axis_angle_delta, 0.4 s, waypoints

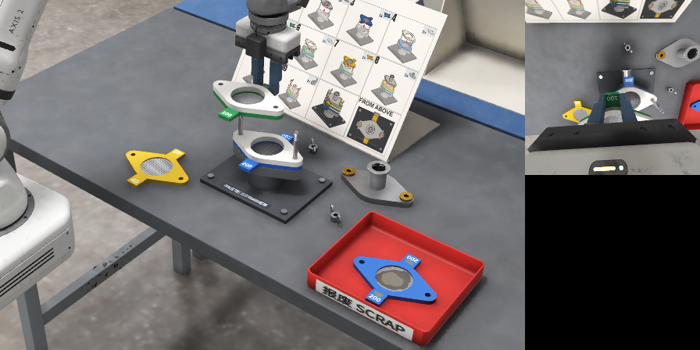R 514 -265 171, 0 0 -100, -6 -100 0, 25. Base. Camera -645 -1010 978, 68 44 -59, 56 -83 2

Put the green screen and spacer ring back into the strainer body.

position: -0.1 -4.5 -0.9; rotation: -0.92 0.30 -0.26 0.3; gripper: 0.0
base: 0.0 0.0 0.0
